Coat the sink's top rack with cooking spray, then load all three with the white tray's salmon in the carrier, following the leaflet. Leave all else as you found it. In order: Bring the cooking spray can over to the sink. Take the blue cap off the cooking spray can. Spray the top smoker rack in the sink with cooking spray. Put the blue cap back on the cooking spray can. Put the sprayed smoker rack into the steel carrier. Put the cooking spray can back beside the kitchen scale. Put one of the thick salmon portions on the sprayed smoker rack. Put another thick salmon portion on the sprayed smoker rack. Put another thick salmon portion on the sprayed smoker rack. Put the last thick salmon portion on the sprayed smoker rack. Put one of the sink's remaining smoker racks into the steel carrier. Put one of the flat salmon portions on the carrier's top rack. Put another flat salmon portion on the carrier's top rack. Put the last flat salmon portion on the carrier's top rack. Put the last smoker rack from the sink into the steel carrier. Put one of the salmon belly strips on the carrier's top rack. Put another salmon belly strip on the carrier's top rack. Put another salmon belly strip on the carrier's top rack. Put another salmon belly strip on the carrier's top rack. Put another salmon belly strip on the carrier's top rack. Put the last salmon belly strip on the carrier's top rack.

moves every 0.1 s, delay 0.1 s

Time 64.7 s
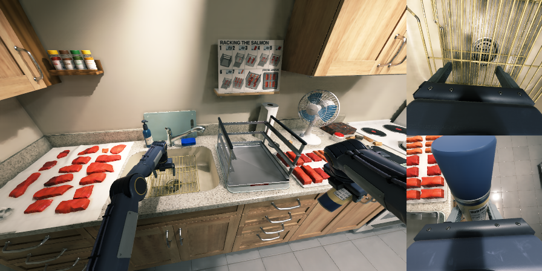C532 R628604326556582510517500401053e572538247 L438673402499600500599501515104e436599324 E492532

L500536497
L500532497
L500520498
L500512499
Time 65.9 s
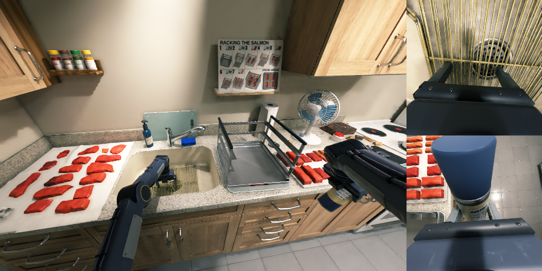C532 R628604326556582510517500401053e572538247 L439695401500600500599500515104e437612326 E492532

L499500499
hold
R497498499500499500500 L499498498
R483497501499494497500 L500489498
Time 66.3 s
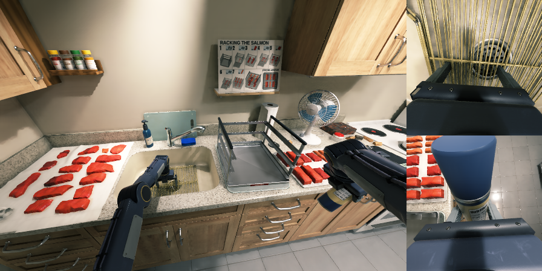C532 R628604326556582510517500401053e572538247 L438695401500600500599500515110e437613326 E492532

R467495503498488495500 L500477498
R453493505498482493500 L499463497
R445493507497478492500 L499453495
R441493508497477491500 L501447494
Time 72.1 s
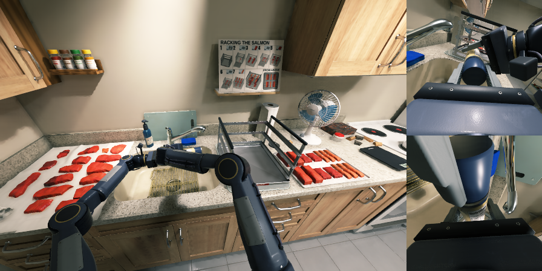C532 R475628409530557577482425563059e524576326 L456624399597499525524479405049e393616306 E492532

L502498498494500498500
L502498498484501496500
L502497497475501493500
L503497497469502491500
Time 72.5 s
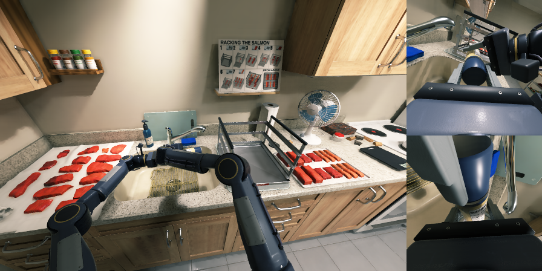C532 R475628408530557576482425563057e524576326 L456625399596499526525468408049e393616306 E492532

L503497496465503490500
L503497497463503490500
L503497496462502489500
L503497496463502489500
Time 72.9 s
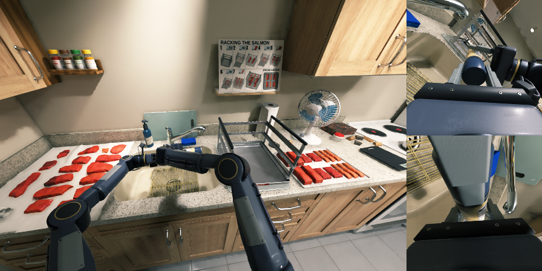C532 R475628408530557576482425563057e524576326 L456625400596499527517426435049e393613306 E492532

L502496496467503490500e505500505
L503497497471503491500
L502497497480502494500
L502497497490501497500
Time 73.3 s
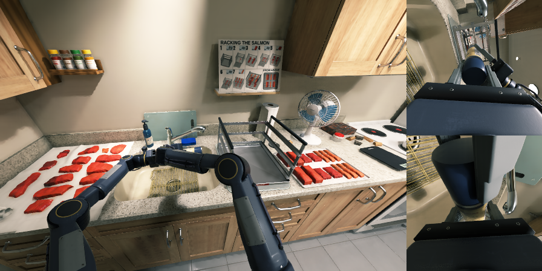C532 R475628408530557576482425563057e524576326 L456625399596499526505402479049e394611307 E492532

R501499499501500500460
R501499499501500501460
R501499499500499501460
R502499500500499500460
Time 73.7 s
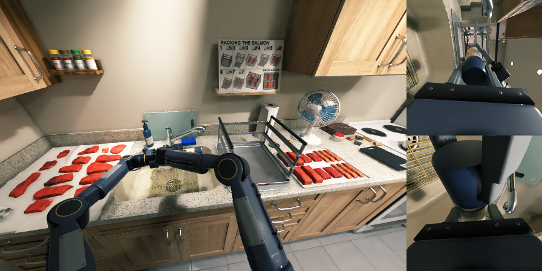C532 R475628408530557577482424563052e524576326 L456624399597499526502401488049e394610307 E492532

R501498499500500500490 L501499498
R501498499500500500490
R501499500500500500490
R502499500
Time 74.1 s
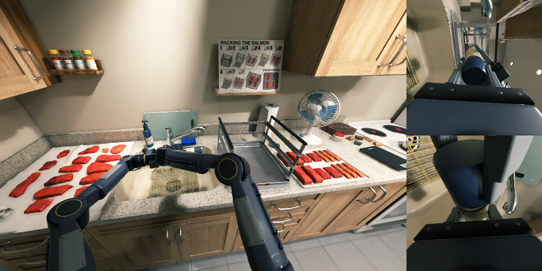C532 R475628408530557577482424563053e524576326 L456624399597499526502401488049e394610307 E492532

hold
hold
R500499499 L495499497
R499500499 L489499496
L484499495500500500500
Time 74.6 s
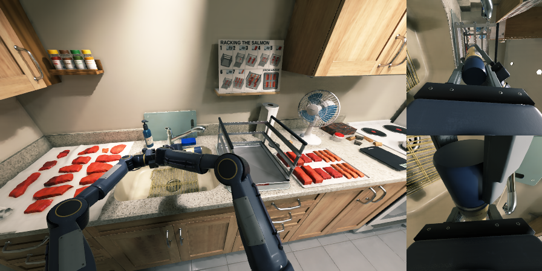C532 R474628408529557577482424563053e524576326 L455624399597499526502401488049e394610306 E492532

L481499495
L481498494
L481496493
L488489494
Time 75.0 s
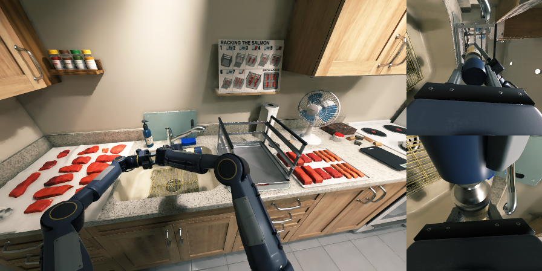C532 R474629409530557577482424563053e524576326 L447624397597499526502401488049e391610304 E492532

L496482496
L504481497
L508484498
L506491499
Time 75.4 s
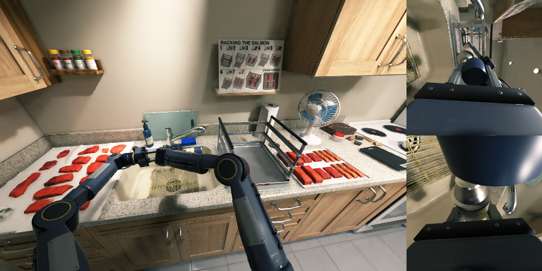C532 R474629409530557577482424563053e524576326 L445617395597499526502401488049e390607302 E492532

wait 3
L502499499
hold
L503499499
L504499498
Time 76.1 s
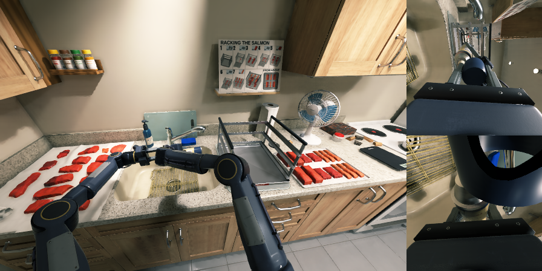C532 R474629409530557577482424563053e524576326 L446616396597499526502401488049e390605302 E492532

hold
hold
R500498498 L508498501
R499497498 L515497502
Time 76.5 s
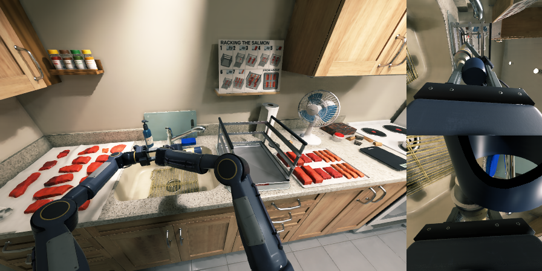C532 R474629409530557577482424563053e524576326 L447616395597499526502401488049e390605302 E492532

L520498503
L523498503501500500500
R499496500503500498500 L522498504504501497500
R497493501506500497500 L519497504506502494500
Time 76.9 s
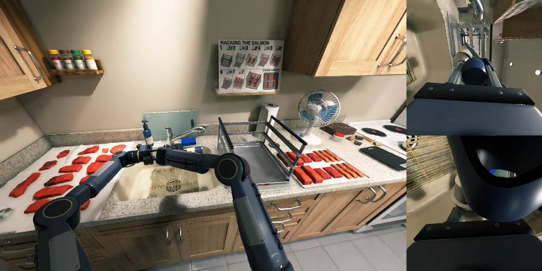C532 R476628409531556577482424563053e524576326 L452616397596500527503401488049e392604303 E492532

R496491501507500496500 L517497505507503493500
R496491501507499495500 L517497504508503492500
R497491501507499495500 L517496504508503492500
R497491500507500496500 L517496504508503493500
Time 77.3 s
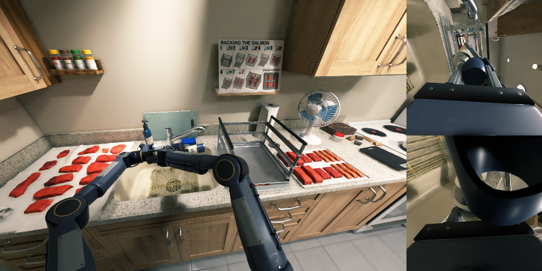C532 R479626412536547581478420556053e522576325 L454616400596491525497403478049e394610307 E492532

R497492500507500496500 L518496505507503493500
R497493500507500495500 L518497505507503493500
R496493500507500496500 L517496505508503493500
R495494500506499497500 L516496504507503494500
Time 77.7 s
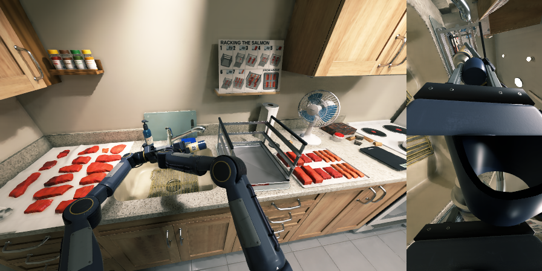C532 R482622415542535584473417548053e520577325 L456616402596482521489406468049e400616312 E492532

R492498499505498499500 L515497503506502497500
R488501498504497502500 L512497501505501500500
R483504497502496506500 L508496500503500503500
R480506496500495508500 L506497499500499505500
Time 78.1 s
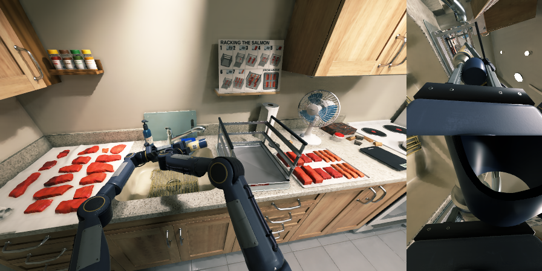C532 R483621417543527586472413541053e519578325 L456616404596478518487409461049e406619315 E492532

R479507495499494508500 L506497498499498505500
R479507495498494508500 L506498498500498506500
R478507495498494509500 L506498498500498506500
R478507495499494509500 L505498498499498506500
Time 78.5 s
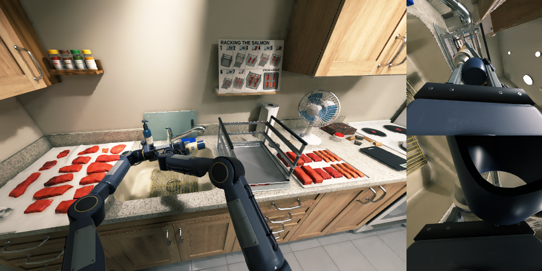C532 R479624418536532588480411541053e520578325 L454616404597489523499408461049e401614312 E492532

R477507495499495509500e499507503 L505499498499498507500
R478506495499495509500 L506499498500498506500
R478506495498494509500 L506500498500499506500
R477505495498494508500 L506500498499499506500
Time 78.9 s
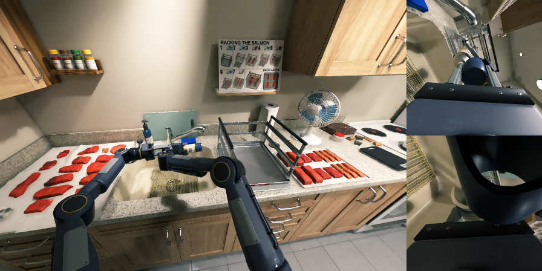C532 R474627419527537589489409541053e521580327 L451616404596501528512408463049e397608309 E492532

R477505495499495508500 L505500499499498506500
R477504494499495508500 L505500499500498506500
R477504494499495508500 L505501499499499506500
R478504492498494508500 L506501498498499505500
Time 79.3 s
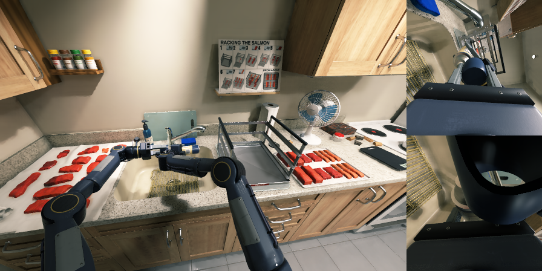C532 R468630419518541589498409542053e521581328 L447617403594513533525409465049e395601306 E492532

R483503488495495506500 L509501495496499502500
R486501484493496503500 L510500493494499500500
R489500482492497501500 L511500492493501499500
R491499481491498500500 L513500492492501498500
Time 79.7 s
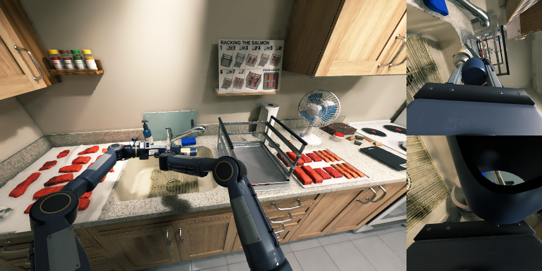C532 R465633417511548587503412548053e523581328 L446617402591522535532409473049e393596303 E492532

R492499481491498500500 L514500493491501498500
R492499481491498500500 L513500492491501497500
R492499481491498500500 L513501492491501497500
R492499481491498500500 L513501492491502497500
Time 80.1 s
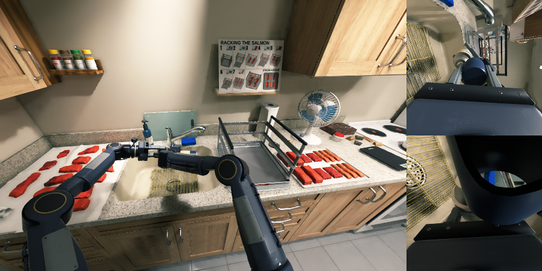C532 R465635412511559580502420559053e525580328 L446617399591526533532406485049e393593301 E492532

R492498481491498501500 L514500492491502497500
R493497480491498500500 L514500492491501497500
R493497480491498500500 L514501491491501497500
R492498480490498500500 L513501492491501497500
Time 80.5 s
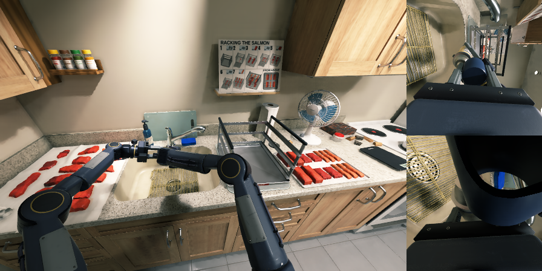C532 R466636407512569571500428570053e526578328 L447617395591529529530405498049e393590300 E492532

R492497481490499500500e497503500 L513501492491501496500
R492496480490499500500e497504501 L513501492491501496500
R493496481491499500500 L513502491491502496500
R493496482492499500500 L514502492492502497500
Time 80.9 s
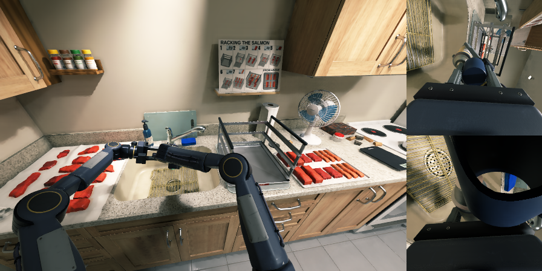C532 R466638401513579560499439579053e528579329 L447617392592530526528405512049e393588299 E492532

R493495487495499500500 L514502495
R492494492 L513502498499501497500
hold
L511501499
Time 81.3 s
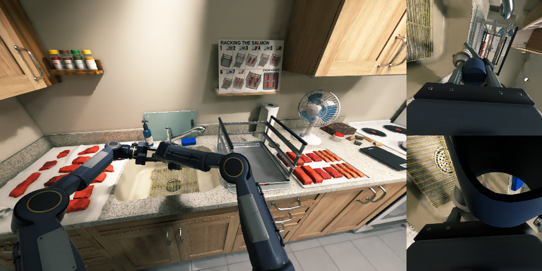C532 R467638397514583554498445584053e528579329 L447617390592531523527406519049e393588299 E492532

L505499497
L498497495
L492495495
L490495495
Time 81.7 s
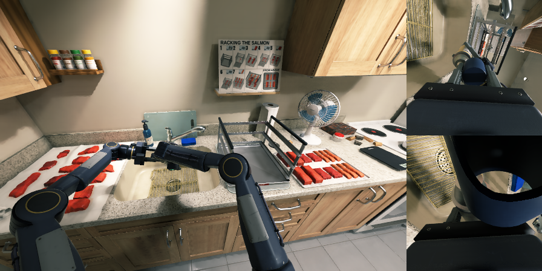C532 R466638397514583554498445584053e527579328 L445616390593530522526405519049e393588298 E492532

L493497497500500500500
hold
hold
hold
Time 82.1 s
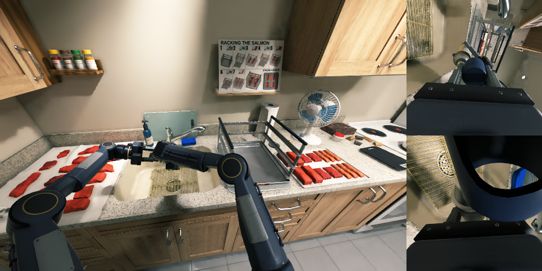C532 R464637396513583554498446584053e526579328 L442615389593529522525405518049e392588298 E492532

hold
L495504497
L490509495
L491516494
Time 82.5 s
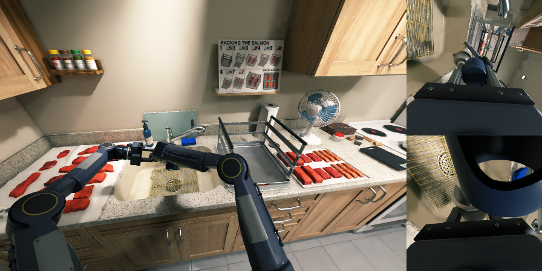C532 R464637396514583554497445584053e526579328 L441616388593529522525405518049e392588298 E492532

L498517495e494512500
L508514498
L515509501
L519505503
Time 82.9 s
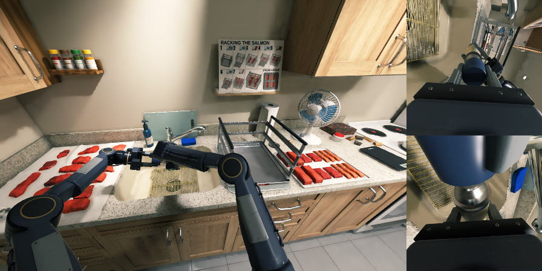C532 R465637396513583554498446584053e527579328 L441623387593529522525405518049e389592297 E492532

L518504503
L516503502
L513503501
L512503501
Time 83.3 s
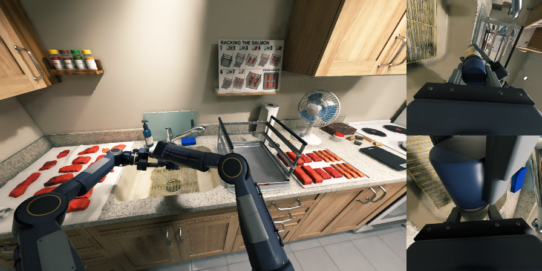C532 R465637396513583554498446584053e526579328 L448625389593529522526405518049e391592299 E492532

L513502501
L516502501
L518502501
hold
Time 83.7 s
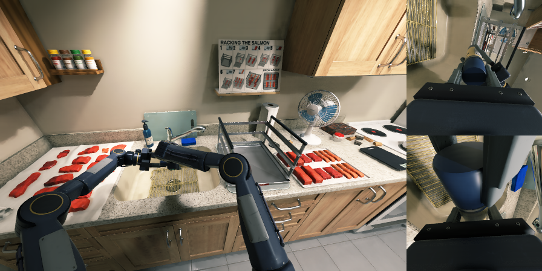C532 R467638397514583554498445584053e527579328 L450627390593530523526405519049e392592300 E492532

L512500499
L505498497
L498496496
L499496497
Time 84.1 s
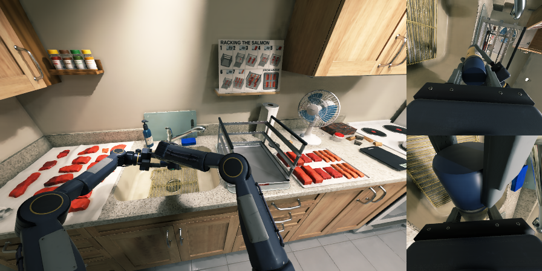C532 R466637397514583554498445584053e527579328 L450626390593530523527405519049e392592300 E492532

L502497498
hold
hold
R498499498500499501510
R498499498500499501504
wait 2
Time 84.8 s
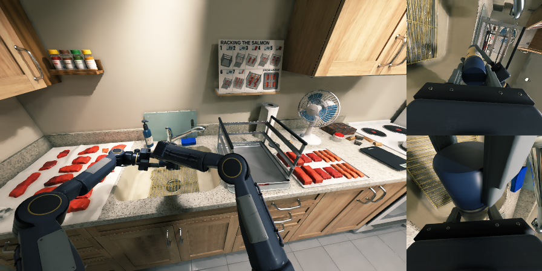C532 R465637396514583554498446584053e526579328 L449626389592531523527405519049e391592299 E492532

L504498499
hold
R502499499
hold
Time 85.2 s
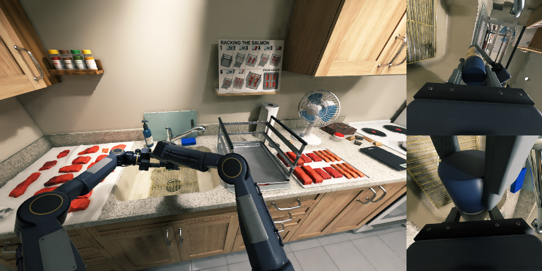C532 R464637396513583554497446584057e526579328 L450626389593530522526405519049e392592299 E492532

L501498499506502501500
L501498499515505503500
L501498499523507504500
L502498498530509506500
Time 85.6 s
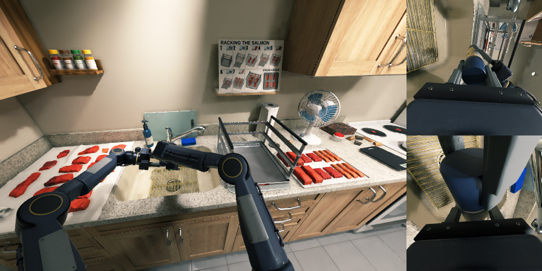C532 R464637396513583555497445584058e526579328 L449626390593530522530405504049e391593299 E492532

L502498497535511507500
L504499495537513507500
L505500494538515507500
L505501493537516507500
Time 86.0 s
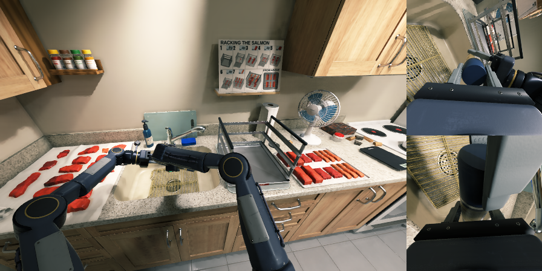C532 R464638395512581557494443582060e527578328 L448625391592531525539419456050e390594299 E492532

L505502491535516507500
L505504490532515507500
L506506489524512506500
L507505490512508504500
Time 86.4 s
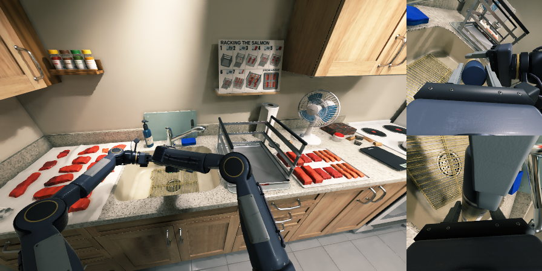C532 R464638394511580559493442581061e527577328 L448624392593528525536451421049e388598299 E492532

R504496505495505501460
R504495505496505501490
R504495506497504501490
R504495506498504500490
